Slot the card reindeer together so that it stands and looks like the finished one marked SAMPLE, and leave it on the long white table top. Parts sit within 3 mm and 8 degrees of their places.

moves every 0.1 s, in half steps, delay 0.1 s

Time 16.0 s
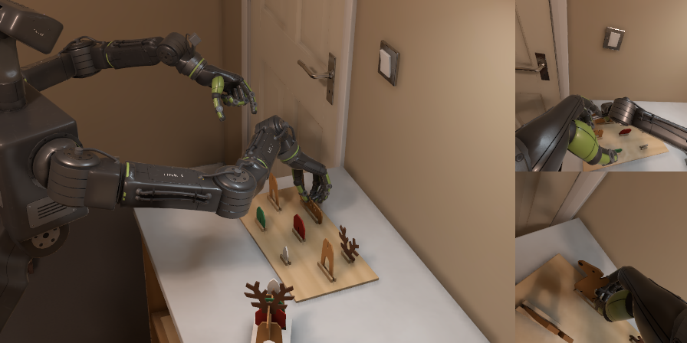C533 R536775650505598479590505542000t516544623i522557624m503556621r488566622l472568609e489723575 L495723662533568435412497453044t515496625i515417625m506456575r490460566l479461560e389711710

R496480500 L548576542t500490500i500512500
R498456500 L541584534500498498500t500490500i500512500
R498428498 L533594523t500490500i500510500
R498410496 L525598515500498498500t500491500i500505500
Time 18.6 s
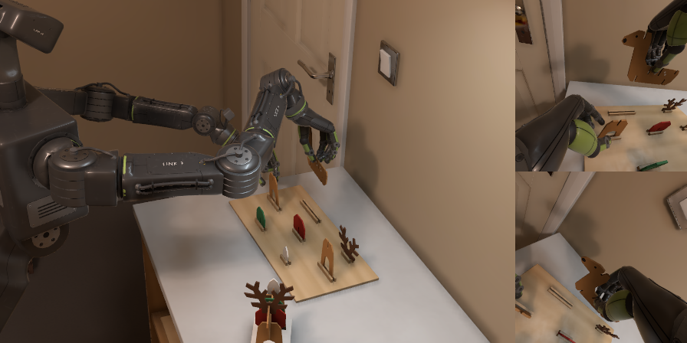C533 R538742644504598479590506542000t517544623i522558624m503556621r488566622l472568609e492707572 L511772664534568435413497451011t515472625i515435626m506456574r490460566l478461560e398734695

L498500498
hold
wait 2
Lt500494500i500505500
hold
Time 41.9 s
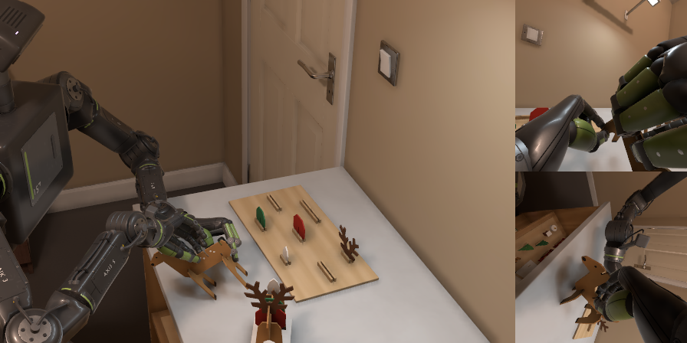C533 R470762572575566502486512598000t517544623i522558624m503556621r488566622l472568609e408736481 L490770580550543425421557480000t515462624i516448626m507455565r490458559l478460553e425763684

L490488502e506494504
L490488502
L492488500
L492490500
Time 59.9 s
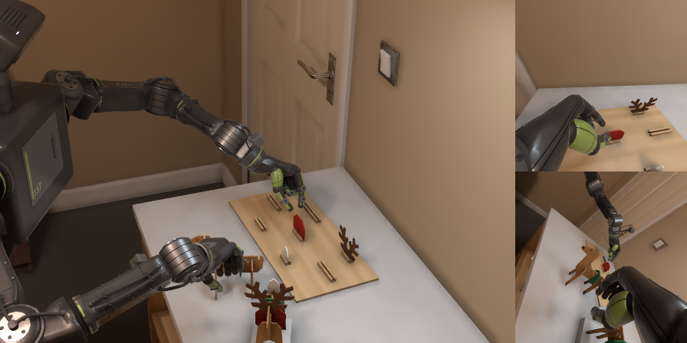C533 R485754545530593520518474595022t515528624i521565625m504565625r488566622l472568609e405729476 L526767629531578445413500451005t515467624i516439625m506456574r490460566l478461559e439731700

hold
L498496498
L498496496
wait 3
L498512500t500504500i499496500
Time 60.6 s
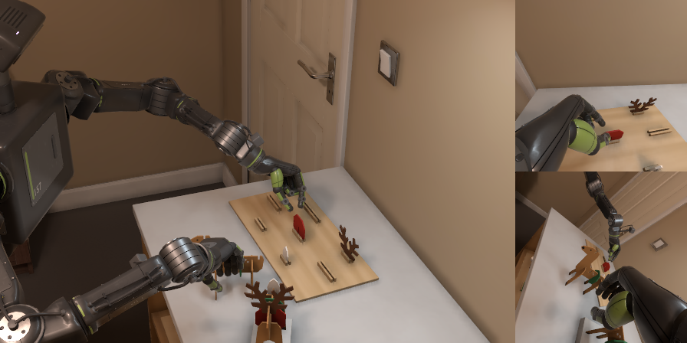C533 R485754545530593520518474595022t515528624i521565625m504565625r488566622l472568609e405729476 L527767629531578445413500451005t515467624i516439625m506456574r490460566l478461559e439731700

L498528500502502500500
L498532500t500504500
L500526502
L498516500
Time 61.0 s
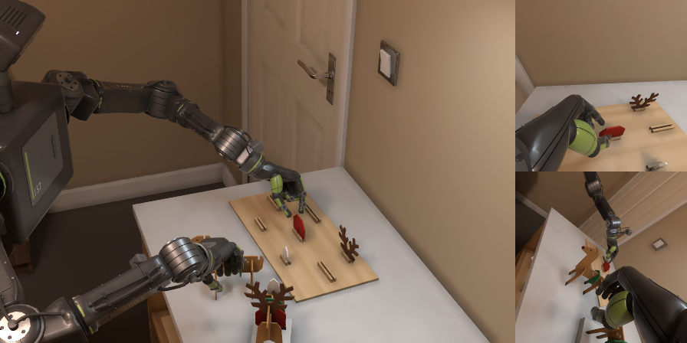C533 R485754545530593520518474595022t515528624i521565625m504565625r488566622l472568609e405729476 L527772629530578446413500451010t515471624i515435625m506456574r490460566l478461559e438733699

L498512500500500502500
hold
hold
hold
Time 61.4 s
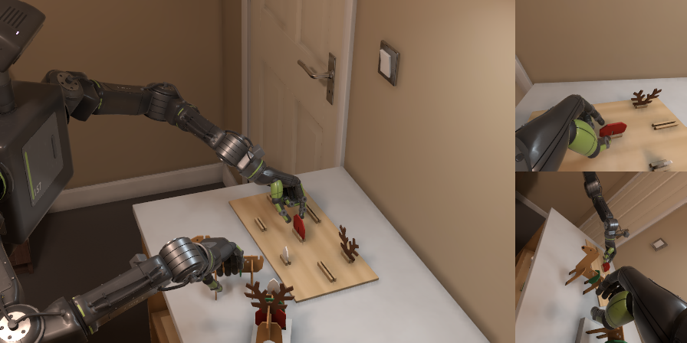C533 R485754545530593520518474595022t515528624i521565625m504565625r488566622l472568609e405729476 L527775629529579446413499452011t515472624i515435625m506456574r490460566l478461559e438734699

Lt500494500i500505500
hold
Li501506500
Lt500495500i501506500
Lt500496500i501505500
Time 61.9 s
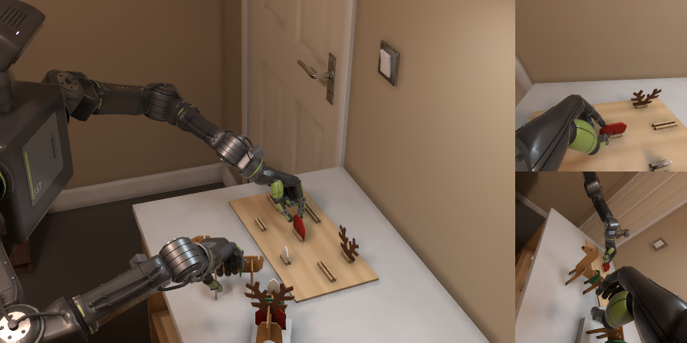C533 R485754545530593520518474595022t515528624i521565625m504565625r488566622l472568609e405729476 L527775629529579446413499451001t515465624i516442626m506456574r490460566l478461559e438734699

Lt500496500i500506500
Lt500495500i500506500
Lt500495500
L496484500t500499499
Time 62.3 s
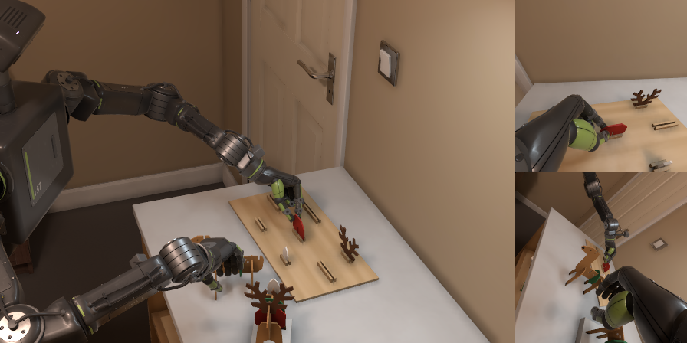C533 R485754545530593520518474595022t515528624i521565625m504565625r488566622l472568609e405729476 L527775629529579446413499451000t515462625i516447626m506456574r490460565l478461559e438734699

L496456500500502500500t501494498i501507498m500500498r500500499l501500499
L490428490500504498500t501493497m500500497r500500497l501500497
L477412473500508498500t501491497m500500497e512466505
L462414454500514500500t501492498m500500497r500500497l500500497
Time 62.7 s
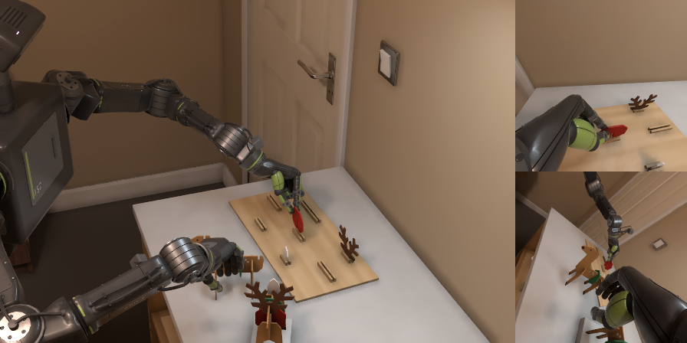C533 R485754545530594520518474595022t515528624i521565625m504565625r488566622l472568609e405729476 L525764627529578445412500453000t515462625i517449626m506456572r490460564l479461558e440729700

L449426440500516500500m500500497r500500497l500500498
L439444429500516500500
L435456423500518500500m500500497r499499498l500499498
L433466421500518500500
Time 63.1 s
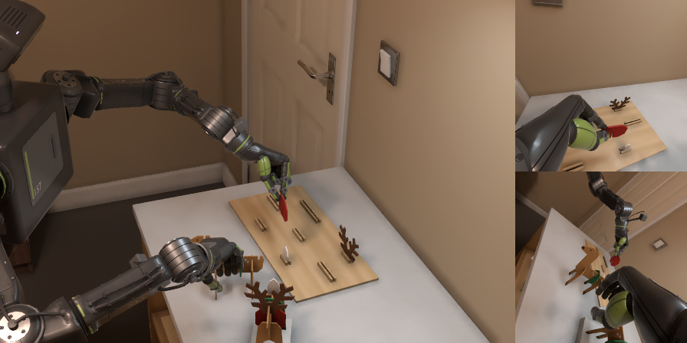C533 R485754545530593520518474595022t515528624i521565625m504565625r488566622l472568609e405729476 L514750614523578442407500463000t515462625i517448626m506456569r491460560l479461555e443727697

L431474419500518500500e528500465
L430482417500518500500e530500461
L430488417500518500500
L431496419500516500500
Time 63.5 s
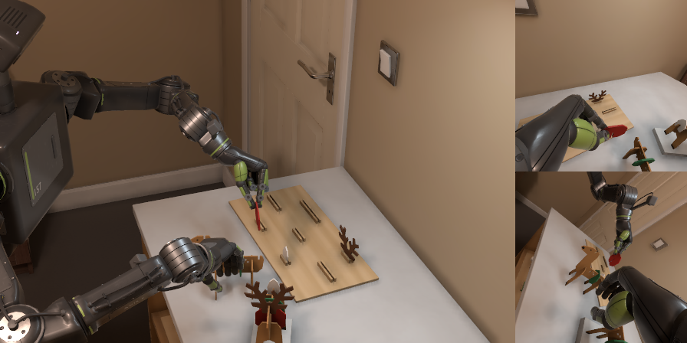C533 R485754545530593520518474595022t515528624i521565625m504565625r488566622l472568609e405729476 L499745596515579440403500476000t515462625i517448626m506456567r490459559l478460554e449727689

L435504425500512500500
L449514442500508500500
L471518469500506500500
L486516489
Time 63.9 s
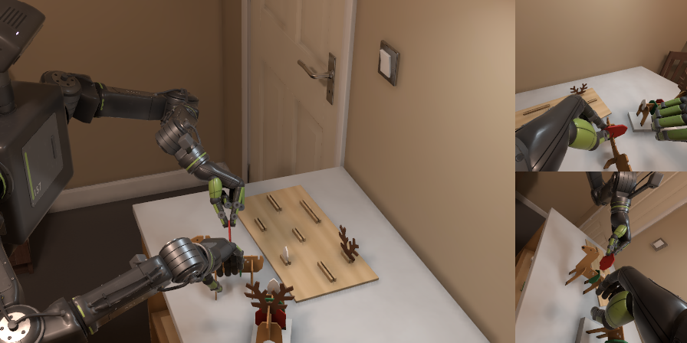C533 R485754544530593520518474595022t515528624i521565625m504565625r488566622l472568609e405729476 L487747581510579439401500484000t515462625i517448626m506456567r490459559l478460554e453732680

L494508500
hold
hold
hold
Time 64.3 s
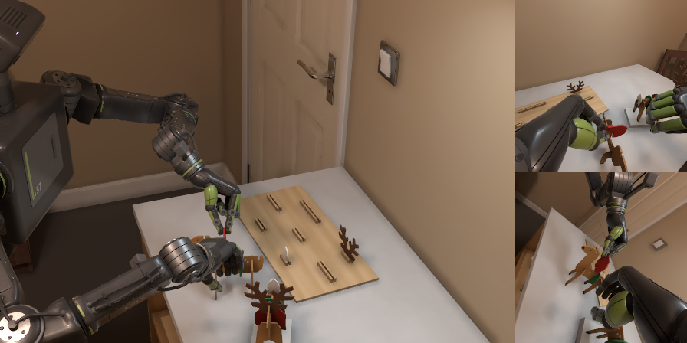C533 R485754544530593520518474595022t515528624i521565625m504565625r488566622l472568609e405729476 L487749580509579439401500485000t515462625i517448626m506456567r490459559l478460554e453733679

hold
hold
hold
L500498504
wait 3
L500510502498496504500
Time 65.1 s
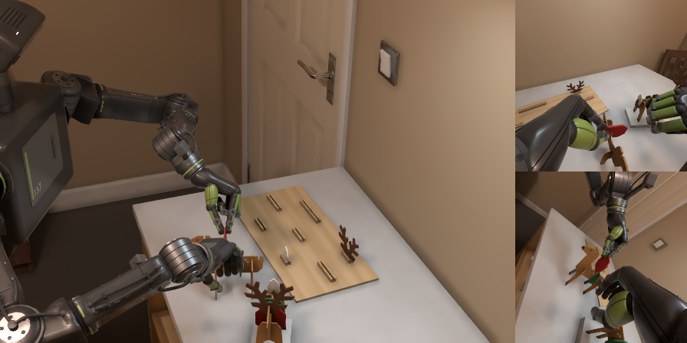C533 R485754544530593520518474595022t515528624i521565625m504565625r488566622l472568609e405729476 L487749581509579439401500485000t515462625i517448626m506456567r490459559l478460554e453732680

L504522502498494510500e498504500
L504524502498496508500
L502520502
L498516502
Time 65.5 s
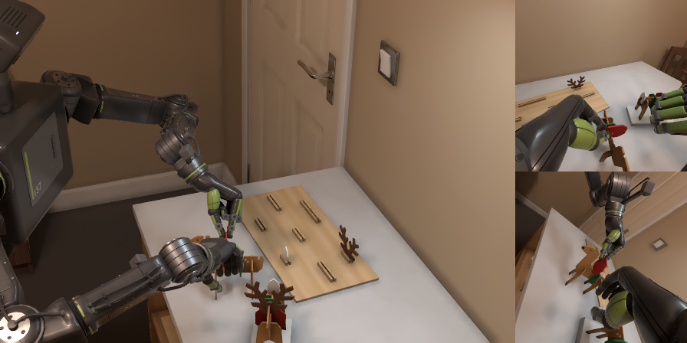C533 R485754544530593520518474595022t515528624i521565625m504565625r488566622l472568609e405729476 L488754581507578438402495482000t515462625i517448626m506456567r490459559l478460554e452734680

L498510500
L498504500
hold
L498498502
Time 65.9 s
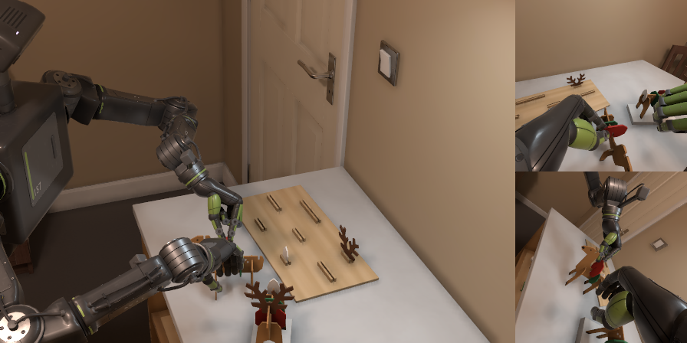C533 R485754544530593520518474595022t515528624i521565625m504565625r488566622l472568609e405729476 L488756581507578438402495482000t515462625i517448626m506456567r490459559l478460554e451735680

hold
hold
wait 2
L498500502
L496502502498498502500
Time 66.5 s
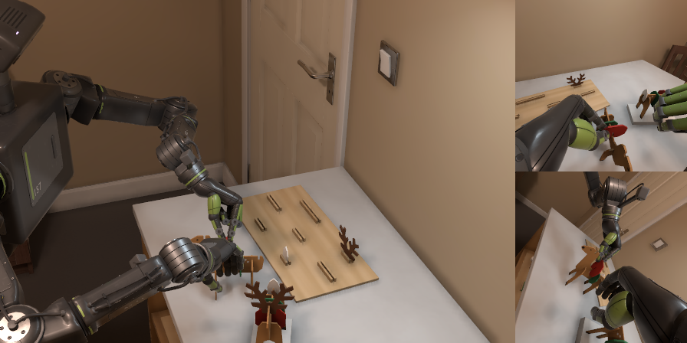C533 R485754544530593520518474595022t515528624i521565625m504565625r488566622l472568609e405729476 L488756581507578438402495482000t515462625i517448626m506456567r490459559l478460554e451735680

L496506500
L498508500500500500500
L498510500
L498510502
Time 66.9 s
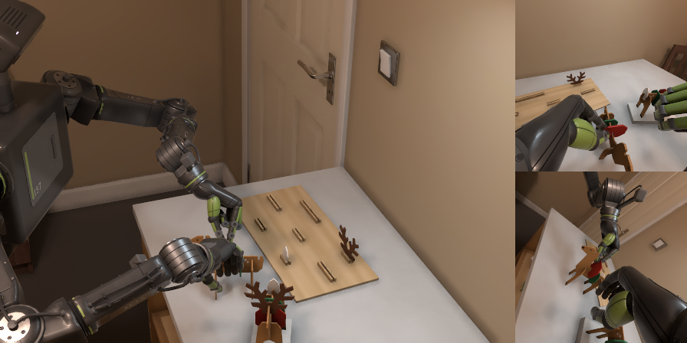C533 R485754544530593520518474595022t515528624i521565625m504565625r488566622l472568609e405729476 L487758581507578438402494482000t515462625i517448626m506456567r490459559l478460554e451736680

L498510502
L498510502
L498510500
L500510502
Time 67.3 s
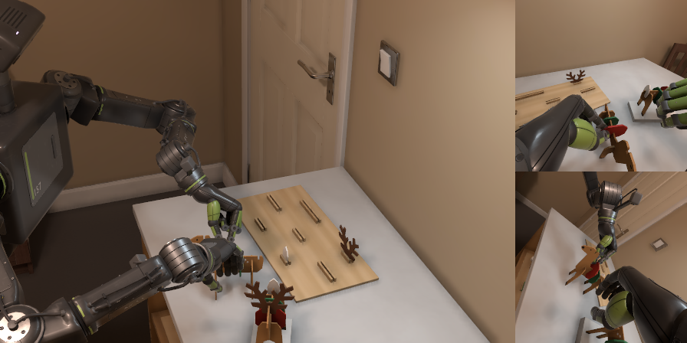C533 R485754544530593520518474595022t515528624i521565625m504565625r488566622l472568609e405729476 L487761581507578438402494482000t515462625i517448626m506456567r490459559l478460554e450738681

L500510502
L498510502
L498508500
L498508500
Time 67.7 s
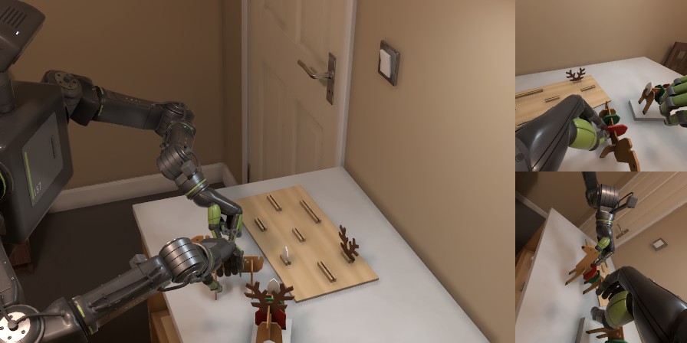C533 R485754544530593520518474595022t515528624i521565625m504565625r488566622l472568609e405729476 L487763581507578438402494482000t515462625i517448626m506456567r490459559l478460554e449739681

L498506500
hold
hold
hold
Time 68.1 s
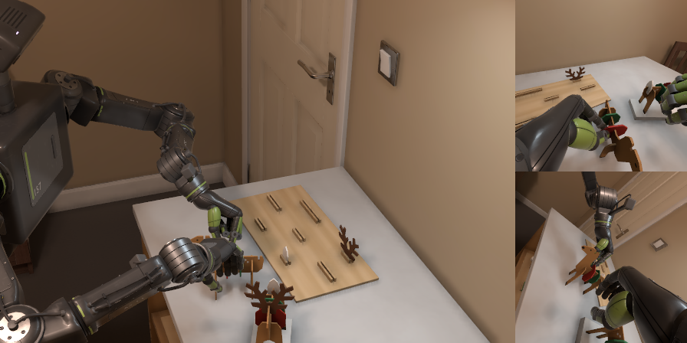C533 R485754544530593520518474595022t515528624i521565625m504565625r488566622l472568609e405729476 L487764581507578438402494482000t515462625i517448626m506456567r490459559l478460554e449739681

L498498502i501505499
Lt501496499i501502499
Lt500501500i500499500
Lt500502500i499497500
Lt500504500i499495501
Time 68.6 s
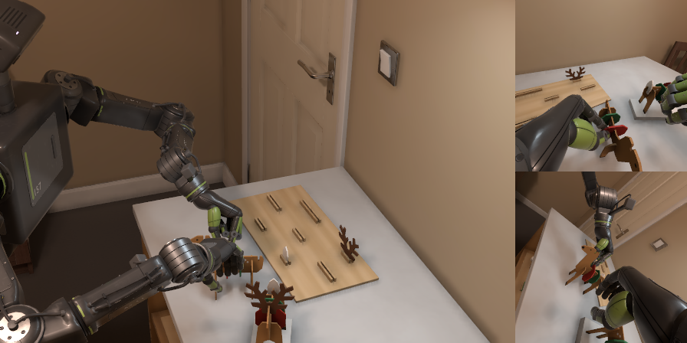C533 R485754544530593520518474595022t515528624i521565625m504565625r488566622l472568609e405729476 L487764581507578438402494482000t515464625i517449625m506456567r490459559l478460554e449739681

Lt500506499i498487500m500500502r500500502l500500502
Lt500506499i498484500m500500505
Lt500501500i499492499m500500506l500500503
Li500499500m500500502r500500502
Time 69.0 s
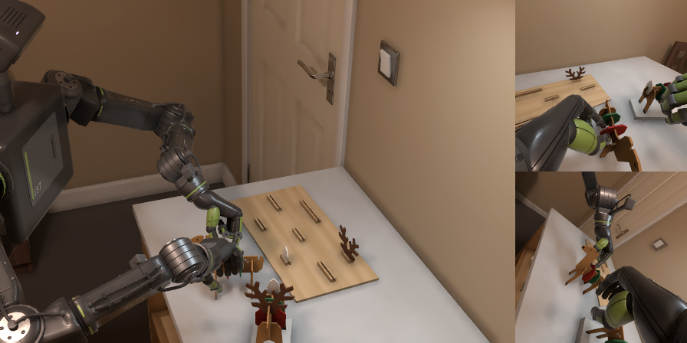C533 R485754544530593520518474595022t515528624i521565625m504565625r488566622l472568609e405729476 L487764581507578438402494482008t515470624i515437626m506456570r490459561l478460556e449739681

Lt500497500m500500502r500500502
Lm500500502r500500502l500500501
Lr500500502l500500501
Lr500500502
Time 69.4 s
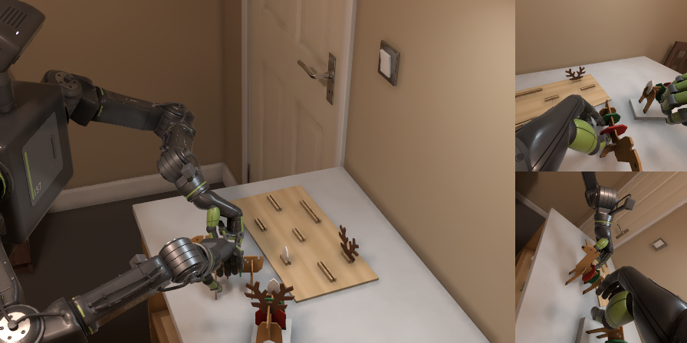C533 R485754544530593520518474595022t515528624i521565625m504565625r488566622l472568609e405729476 L487764581507578438402494482005t515467624i516438626m506456574r490459564l478460558e449739681

Li500501500
L498478502r500501501l501501501
L500450502r500501501e516472497
L521442513504496500500
L553458530510488500500l501501501
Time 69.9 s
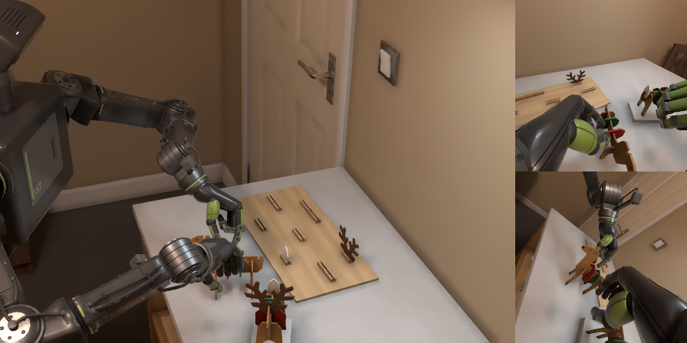C533 R485754544530593520518474595022t515528624i521565625m504565625r488566622l472568609e405729476 L489756582508579439402495480004t515467624i516439626m506456574r490460566l478461559e451735681

L574480543514482501500
L580496548516480501500
L578508545516478501500
L576520543518476499500e513486485
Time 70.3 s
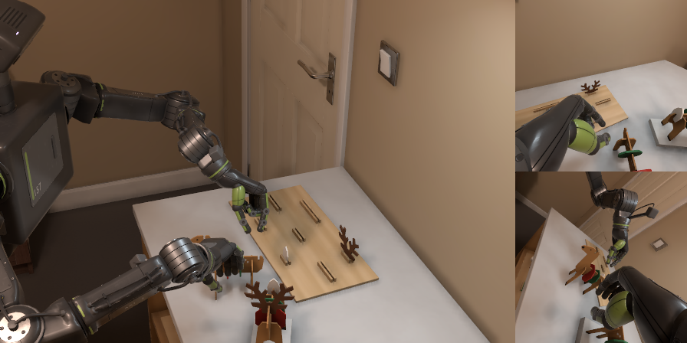C533 R485754545530593520518474595022t515528624i521565625m504565625r488566622l472568609e405729476 L506755592515585449406496466004t515467624i516439626m506456574r490460566l479461560e454730679

L568536541518478499500
L559550535516480501500
L537556522510486500500
L518548511506492498500
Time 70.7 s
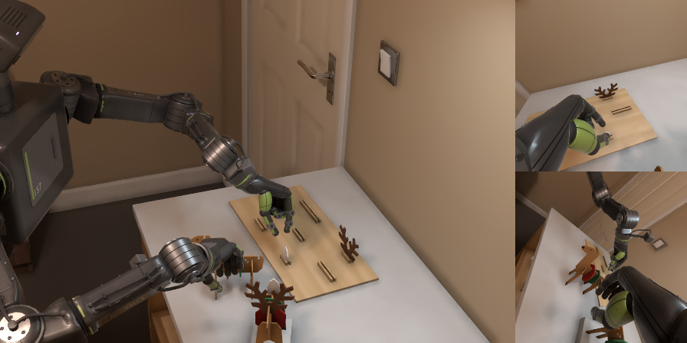C533 R485754544530593520518474595022t515528624i521565625m504565625r488566622l472568609e405729476 L520767600521590462412501452004t515467624i516439626m506456574r490460566l479461560e455731676

L504530504504496498500
hold
hold
L496502500
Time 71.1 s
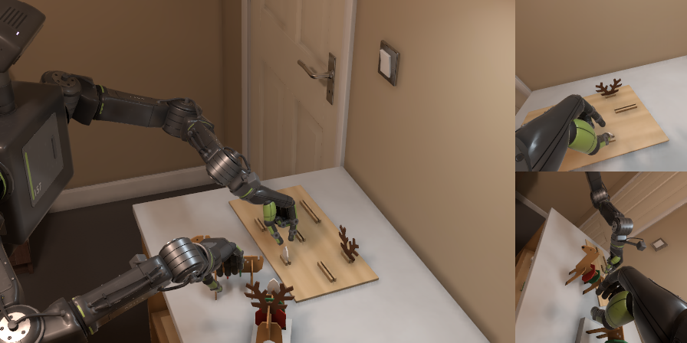C533 R485754544530593520518474595022t515528624i521565625m504565625r488566622l472568609e405729476 L520770600522591464413502451004t515467624i516439626m506456574r490460566l479461560e455733675

L498518500500498500500t500505500i499495500
L498534500
L498532502
L498522500
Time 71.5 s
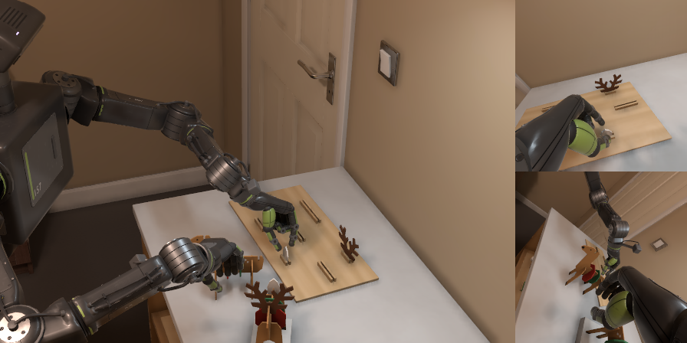C533 R485754544530593520518474595022t515528624i521565625m504565625r488566622l472568609e405729476 L520776600522591464413502451011t515472624i515435626m506456574r490460566l479461560e454736674

Le500500498
hold
hold
L498500502
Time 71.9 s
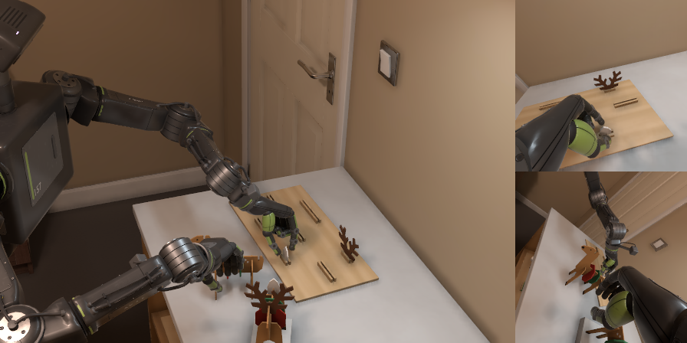C533 R485754544530593520518474595022t515528624i521565625m504565625r488566622l472568609e405729476 L520777600522591464413502451011t515472624i515435626m506456574r490460566l479461560e454736674

hold
L498498502
Lt500494500i501507500
hold
Li501507500
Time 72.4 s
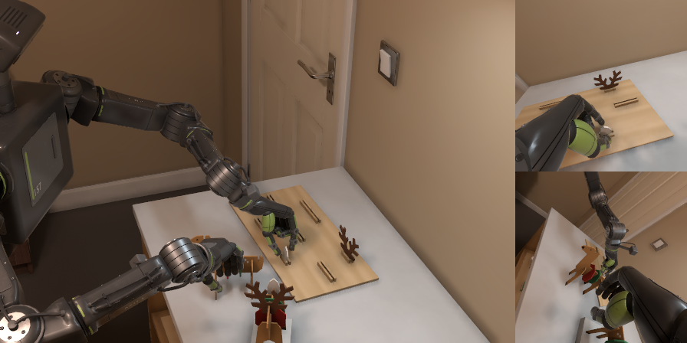C533 R485754544530593520518474595022t515528624i521565625m504565625r488566622l472568609e405729476 L520777600522591464413502451007t515469624i515438626m506456574r490460566l479461560e454736674

Lt500495500i501507500
Lt500496500i501507500
Lt500495500i501507499
Lt500495500
